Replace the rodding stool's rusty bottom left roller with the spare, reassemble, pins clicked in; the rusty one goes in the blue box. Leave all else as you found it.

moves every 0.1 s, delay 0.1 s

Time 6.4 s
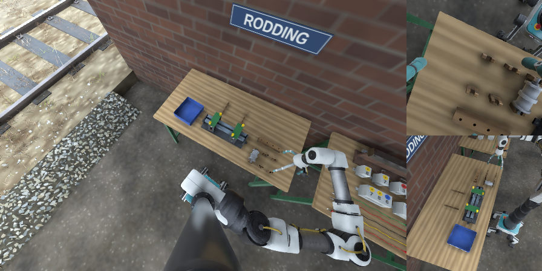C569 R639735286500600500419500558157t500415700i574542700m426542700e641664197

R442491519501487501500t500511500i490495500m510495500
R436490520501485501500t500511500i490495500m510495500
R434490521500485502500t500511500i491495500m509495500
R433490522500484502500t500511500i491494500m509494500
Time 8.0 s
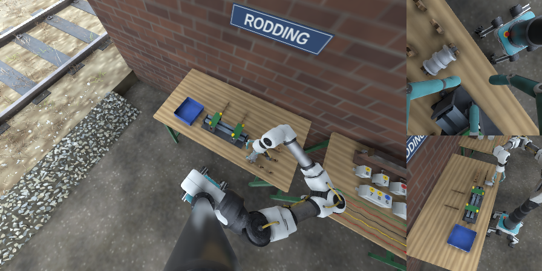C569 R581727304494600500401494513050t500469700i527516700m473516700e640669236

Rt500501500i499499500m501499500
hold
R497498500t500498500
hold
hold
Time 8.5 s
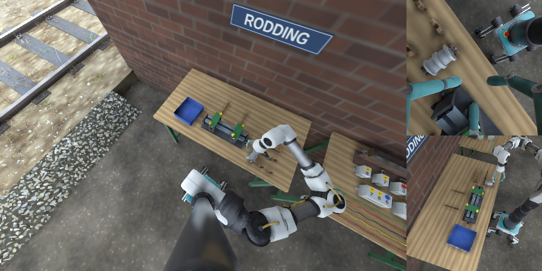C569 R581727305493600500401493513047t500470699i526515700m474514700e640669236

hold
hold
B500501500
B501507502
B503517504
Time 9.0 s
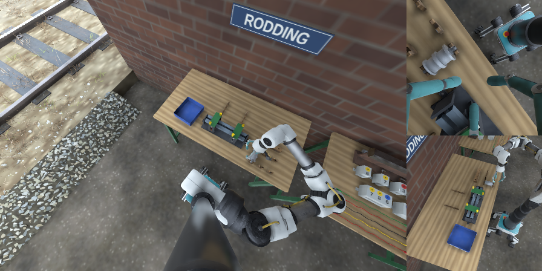C569 R580727306493600501401493513047t500470699i526515700m474514700e638669237

R496499502500500499500 B505529506
B507540508
B508549511
B509556513
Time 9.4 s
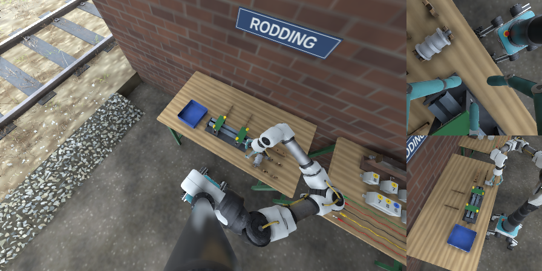C569 R577727307494600501401494513047t500470699i526515700m474514700e635669242

B509561514
B510564515
B511565515
B511564514
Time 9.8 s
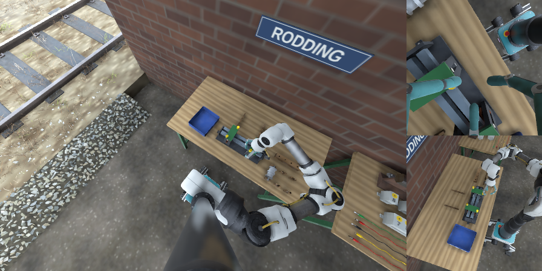C569 R579726306494600501401494513047t500470699i526515700m474514700e638669239

B509561514
B508555513
B508548511
B507540509
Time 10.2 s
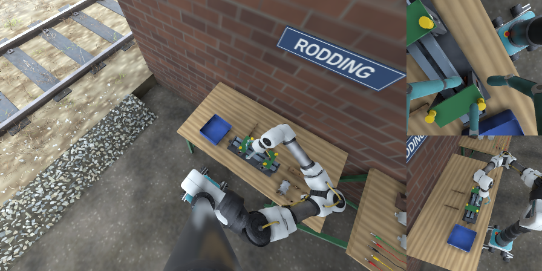C569 R582726304494600500401494513047t500470699i526515700m474514700e643669232

B505530507
B503519505
B501508502
hold
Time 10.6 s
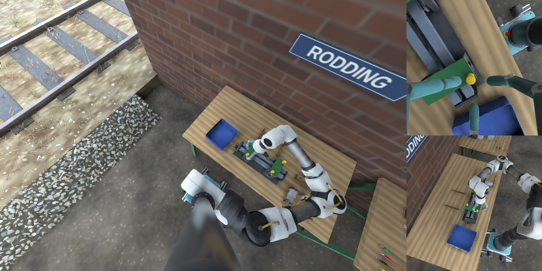C569 R583726303494600500401494513047t500470699i526515700m474514700e643669232

hold
hold
hold
hold
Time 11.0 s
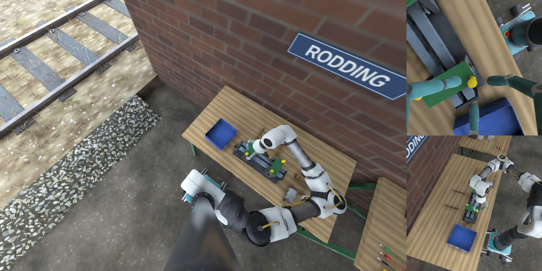C569 R581727304494600501401494513047t500470699i526515700m474514700e639669236

hold
hold
hold
hold
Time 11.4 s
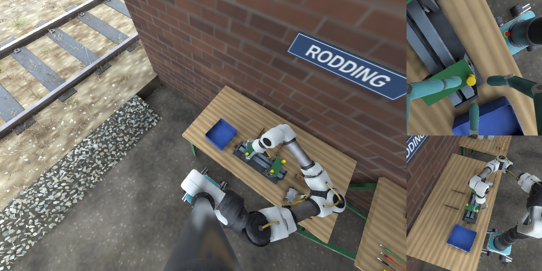C569 R581726305494600501401494513047t500470699i526515700m474514700e640669236

hold
R499506501
R499514502
R499520503
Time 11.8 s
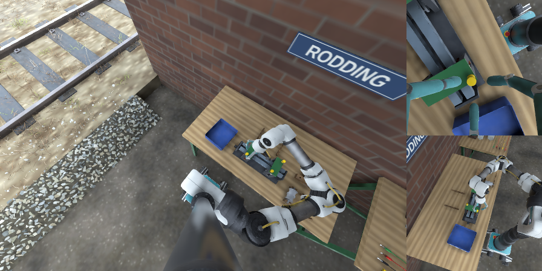C569 R581729305494600501401494513047t500470699i526515700m474514700e640670236

R499522503
R499524502
R499526501
R498523500
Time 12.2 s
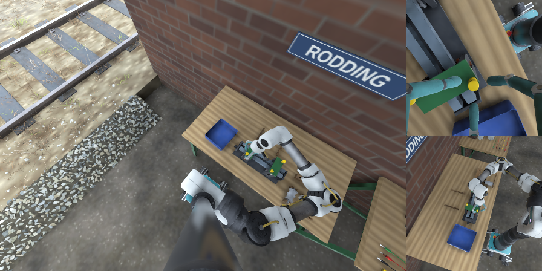C569 R581737306494600501401494513047t500470699i526515700m474514700e639674236

R499516500
R498509500
hold
hold
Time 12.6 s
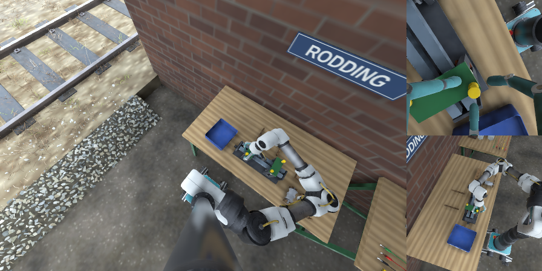C569 R581741306494600501401494513047t500470699i526515700m474514700e639676235

hold
hold
Rt500518501i482490500m518490500
hold
Rt500516500
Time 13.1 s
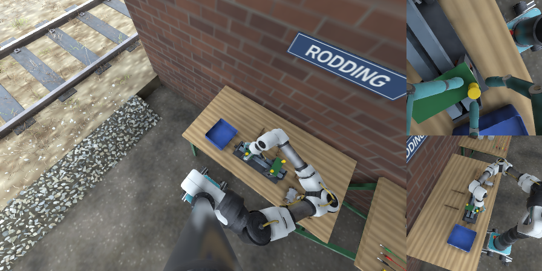C569 R581741306494600501401494513013t500486700i511506700m489506700e638676235

Rt500505499i494497499
Rt500503499i495498499m507496498
Rt500504498i493496498m510495497
Rt500506498i491495497m512493496
Rt500507497i489494496m514492494
Rt500508497i487493495m516491493
Rt500509497i486492494m518490492
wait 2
R499494500
R499489500
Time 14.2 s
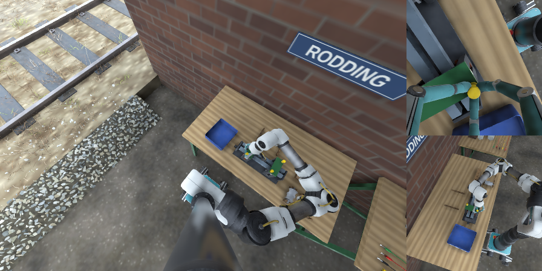C569 R581741306494600501401494513009t500488699i509505700m491505700e638676235

R499484500
R499480500
R498475499
R500469498t500502500i497500499m503498499
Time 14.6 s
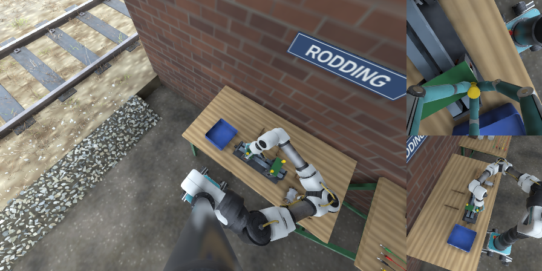C569 R581736306494600501401494513009t500488700i509504700m491505700e639674236

R509470495t500504500i495500499m504498499
R520475491t500505500i493500498m505497498
R536487483t500507499i491498497m508496497
R550495476t500508498i489496496m510494496
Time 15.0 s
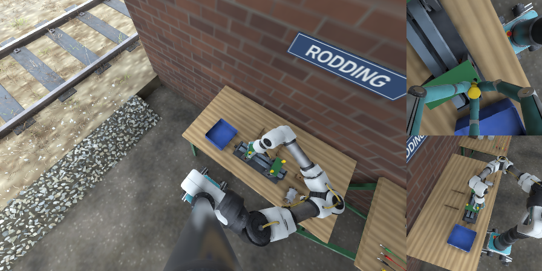C569 R585728304494600501401494513011t500488701i509507700m490506701e641670230

R559501472t500508496i488494495m513492494
R563503470
R563504470
R563504470t500500499i498496499m504497499e499489444
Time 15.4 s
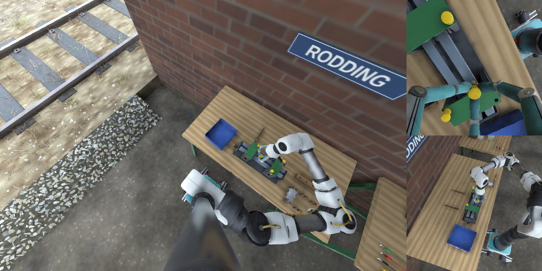C569 R605729295494600501401494513009t500489699i509506700m490506700e643667211

R563504471t500500501i497494499m506496498e497489449
R563504471i496493498m508494497e495490454
R563506471t500504500i493493498m511494497e494493457
R563508471t500508498i490495497m512494496e493494461
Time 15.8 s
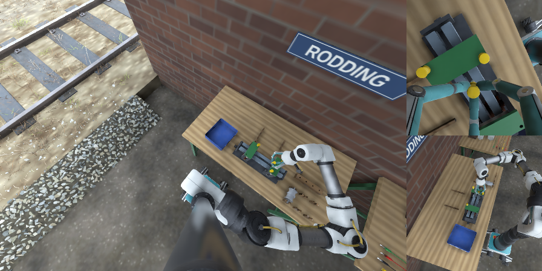C569 R626731286493600501401493513011t500485701i511503700m491504700e641664196

R562512470t500511496i487497496m512494496e493495466
R561514471e494495474
R561517471
R561518471t500503499i495501498m501498498
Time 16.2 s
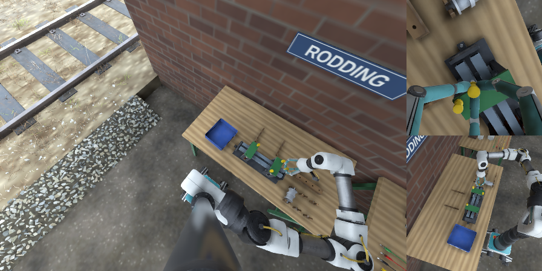C569 R647735276493600501401493513009t500488700i510504701m492506701e639663187

R560519471t500504498i493501497m502497497
R560519471t500505498i491500496m503496496
R560519472t500506498i491497495m506494496
R560520472t500507498i491494495m510493495
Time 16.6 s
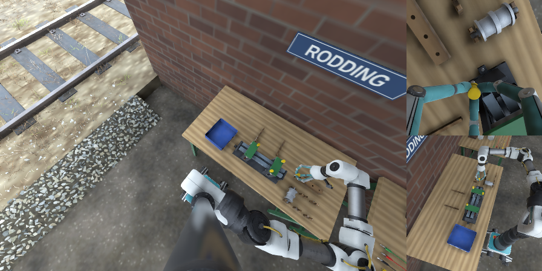C569 R671742266493600501401493513010t500488699i507507699m488505699e638663184

R560520472i492491496m514493496
R560520472
R560519472
R560519471t500502500i499498501m504499500
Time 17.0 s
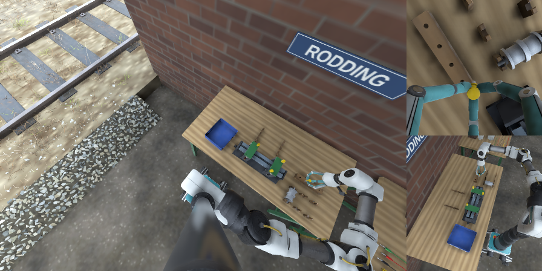C569 R691750256493600501401493513009t500488700i509505699m490505699e639666187

R559519472t500503500i497498502m505499500
R556518474t500504500i495497502m507498500
R546514479t500506499i492496500m509496499
R534510483t500507498i490495497m510493497
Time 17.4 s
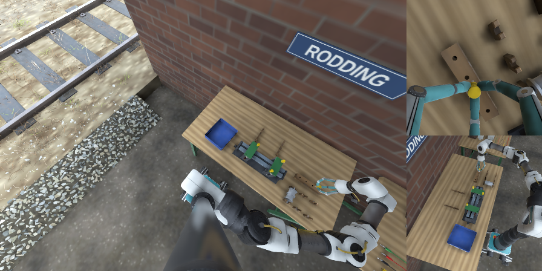C569 R710756248493600501401493513010t500488701i510505703m491507702e640669198

R519505489t500508496i488494493m511492494
R508501494
hold
Rt500502500i498499499m501498499
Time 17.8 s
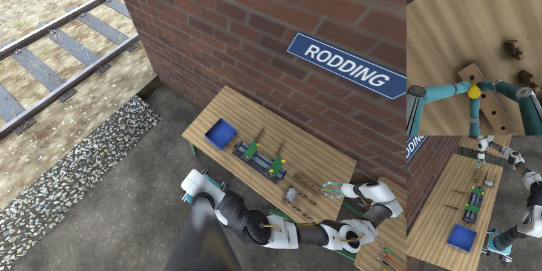C569 R716758245493600501401493513009t500488699i509505700m491506700e641670203

Rt500503500i496498498m502497498
Rt500504500i494498497m504496497
Rt500506499i492496496m506495496
R497498500t500508498i491495495m509494496
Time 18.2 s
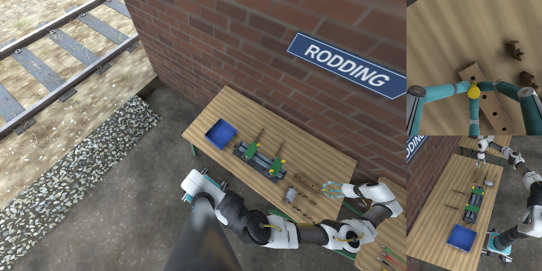C569 R716758245494600501401494513010t500487700i509506700m490505700e641670203

R496497500t500509497i490494495m511493496
hold
hold
hold
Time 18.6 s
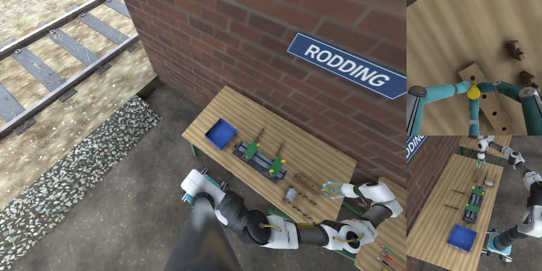C569 R716758245494600501401494513009t500488700i508506699m490505699e641670203

hold
R497504499
R497510498501500500500
R497514498
R498516498
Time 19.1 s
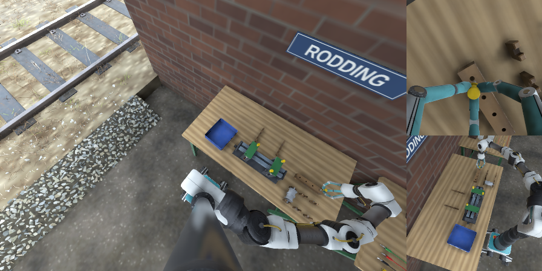C569 R715760245494600501401494513009t500488700i508506699m490505700e640671203

R497518499
R497519500500500499500
R497518499t500502499i500498502m505499500
Ri501497505m507499500
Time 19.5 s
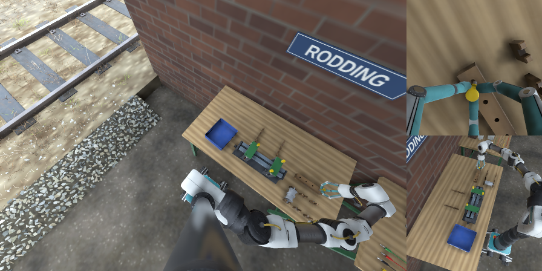C569 R717764245495600502401494513009t500487700i506505697m489504700e641673205

Rt500506498i500495505m511499499
Rt500511497i503496505m517498497
Rt500509498i500500499m511496497
Rt500507498i499503496m505494496
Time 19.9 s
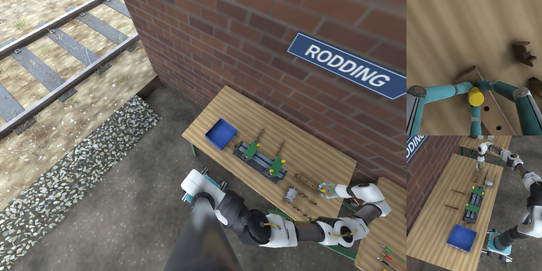C569 R716769244494600501401494513005t500491699i510501703m498507700e640675205

Rt500504499i500508496m498490496
Rt500501500i498509495m492487495
R496497501t500498501i495506495m489485496
Rt500496501i493500496m490491498
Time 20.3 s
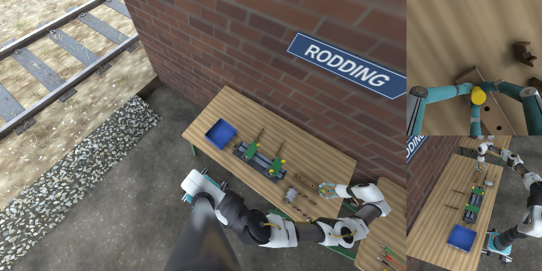C569 R716768245494600501401494513007t500492699i509511698m492498696e640675205

Ri497495500m499503502
R497497500i501494503m504510504
Rt500501500i503495504m506510504
Rm504505502
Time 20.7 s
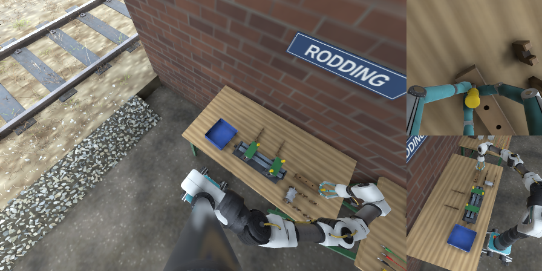C569 R715768245494600501401494513008t500488700i506506698m489501699e640674205

hold
hold
Rt500498500i503501500m498503500
Rt500492500i509505500m493505500
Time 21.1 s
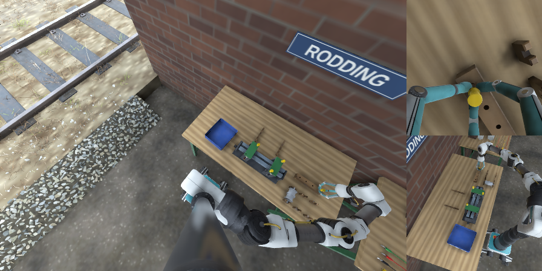C569 R715768245494600501401494513007t500489700i508505700m492504700e640674205

Rt500486500i514508500m488508500
Rt500484500i515509500m485508500
Rt500487500i512507500m487507500
hold
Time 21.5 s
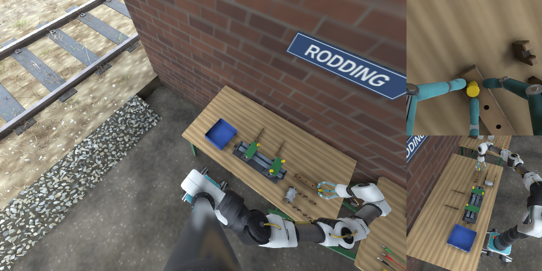C569 R715768245494600501401494513044t500471700i525514700m476514700e640674205

hold
hold
R497495499
R497485499
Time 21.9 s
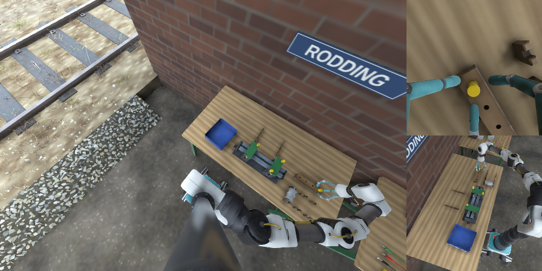C569 R715768245494600501401494513051t500468700i528516700m473516700e640674204

R497471500
R494458503
R486451508
R471456518
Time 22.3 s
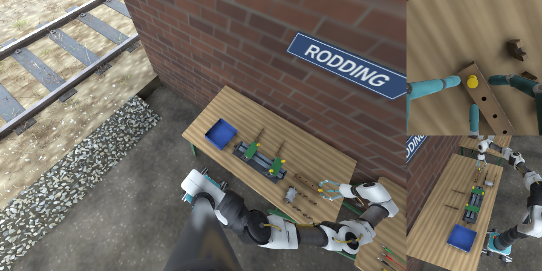C569 R714757246495600502401494513051t500468700i528516700m473516700e640669200

R456466528
R445474536
R441479539e498493486
R440480540e499494492
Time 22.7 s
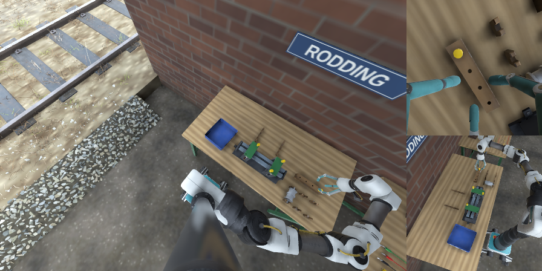C569 R697746258495600501401495513051t500468700i528516700m473516700e639665191

R440481540e501494499
R441481541
R441481541
R441481540
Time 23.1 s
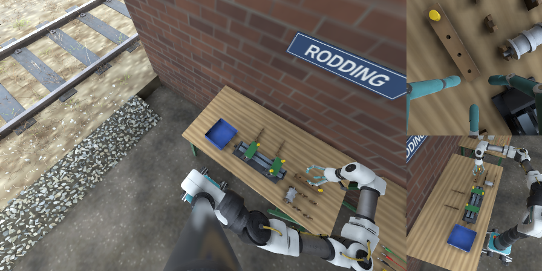C569 R678740272495600501401495513051t500468700i528516700m473516700e640663191

R441481540
R441482540500500501500
R440483540
R440484541
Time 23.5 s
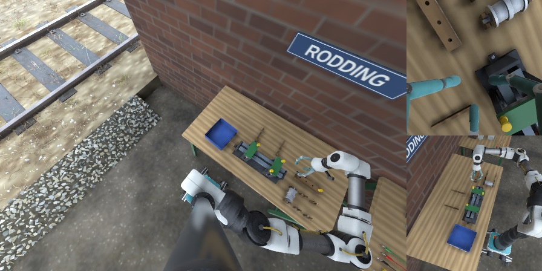C569 R658735285495600501401495513051t500468700i528516700m473516700e641664197

R440486541
R440488541
R440490541
R440492541e501504541
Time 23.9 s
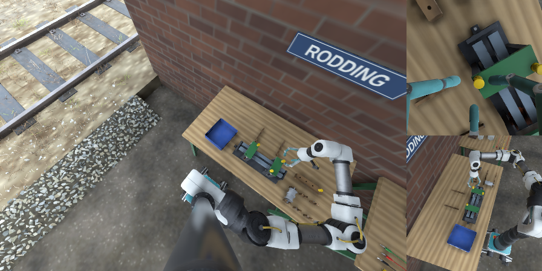C569 R639731299495600501401495513051t500468700i528516700m473516700e642666208

R440492541e500501542
R440492540
R440492540
R441493540
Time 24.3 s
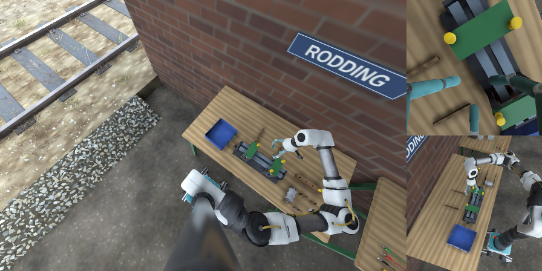C569 R620729312495600501401494513051t500468700i528516700m473516700e642666223

R444493538
R453494531
R464495523
R478497513500500501500
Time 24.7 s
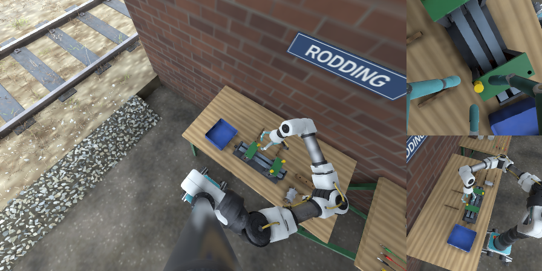C569 R605728322494600501401494513051t500468700i528516700m473516700e639667238

hold
hold
R499499499500500500500
hold
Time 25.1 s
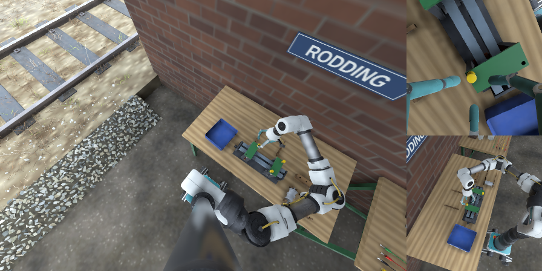C569 R604728323494600501401494513051t500468700i528516700m473516700e639667240

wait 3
R500500499
hold
hold
R499500500
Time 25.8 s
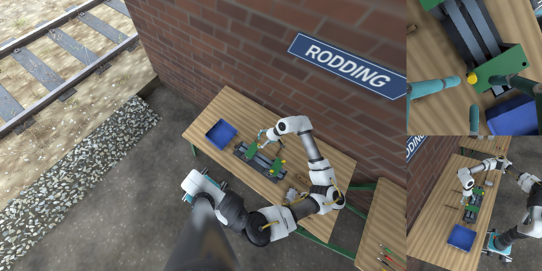C569 R605728323494600501401494513051t500468700i528516700m473516700e639668240

hold
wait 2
R499511499t500502499i498499499m502499499
R499523499t500507498i493496498m508496498
R499531499t500502500i498499500m501499500
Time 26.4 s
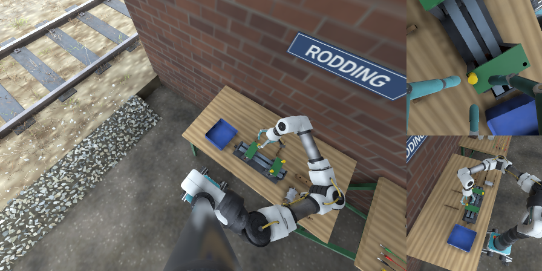C569 R605730323494600501401494513049t500469699i527516699m474515699e639669239

R499530500
R498524500t500497501m497502501
R498517500
hold
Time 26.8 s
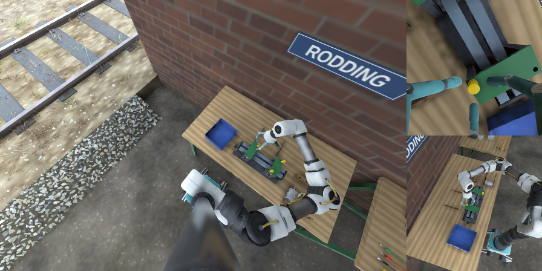C569 R605740323494600501401494513046t500470700i525515700m475514700e638673239

hold
hold
hold
Rt500514500i490494500m510494500
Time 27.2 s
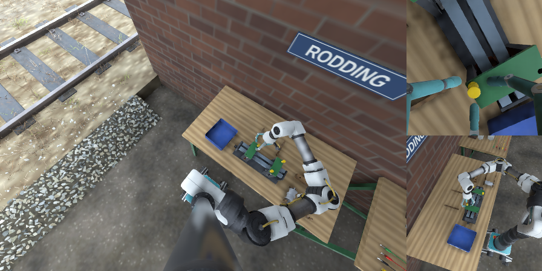C569 R605741323494600501401494513046t500470700i525515700m475515700e638673238

Rt500519500i483490500m518490500
Ri484490500
hold
Rt500504499i496498499m504497499
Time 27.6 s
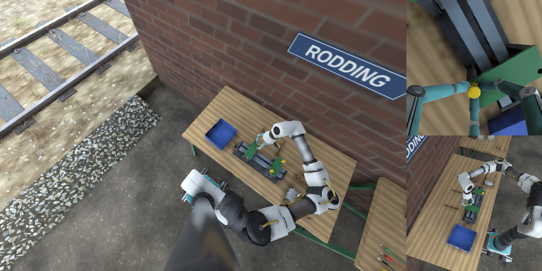C569 R605741323494600501401494513011t500487700i510506700m490506700e638673238

Rt500506498i494496498m506496498
Rt500508498i491495498m508494498
Rt500509497i489494497m510493497
Rt500510497i487493496m512492496
Rt500511496i486492494m513491494
Rt500512496i485491493m515490493
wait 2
R499495500
R499490500
R499485500
R498480500t500502499i498498498m503499498
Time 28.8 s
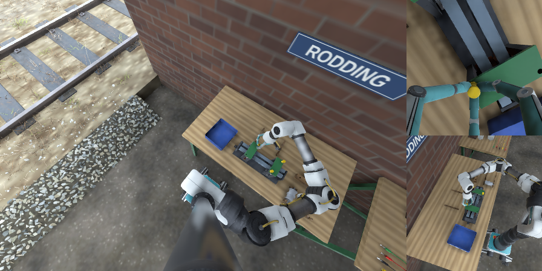C569 R604740322494600501401494513009t500488700i509505700m491505700e638673238

R498474499t500503499i496497498m504498498
R500466498t500505499i495496497m506497497
R512469490t500507498i492495496m508496496
R527476480t500508497i490494495m509494495
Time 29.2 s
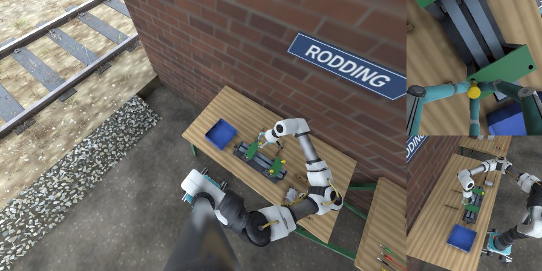C569 R606731322494600501401494513010t500488700i510505700m491506700e639669238

R541487470t500509497i488493495m510493495
R550492463
R554494460
R556494459
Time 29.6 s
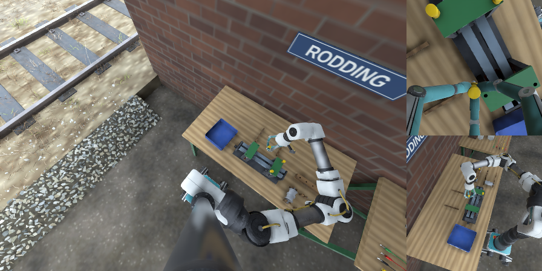C569 R621727311494600501401494513009t500488700i509505699m491506699e642666224

R556495459
R556496460
R556499460
R555504461e499492462
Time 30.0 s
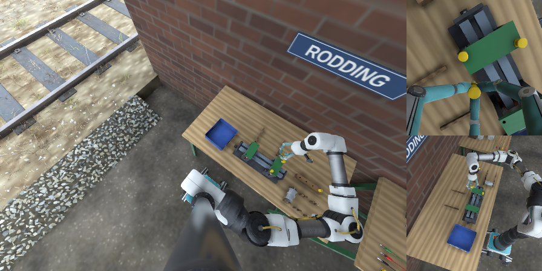C569 R643727296493600501401493513009t500488700i509505699m491506699e643664209

R554512461
R553519462
R552524462
R551527462
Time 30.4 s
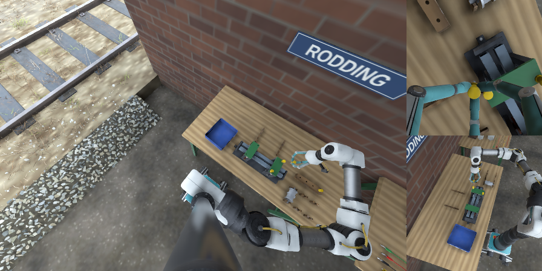C569 R658731286493600501401493513009t500488700i509505699m491506699e642663198

R551528463
R551527463
R551527463
R551527463
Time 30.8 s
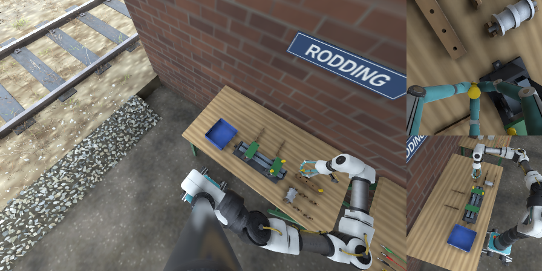C569 R676741273493600501401493513009t500488700i509505699m491506699e640664193

R551528463
R551528463
R550527463
R547525465
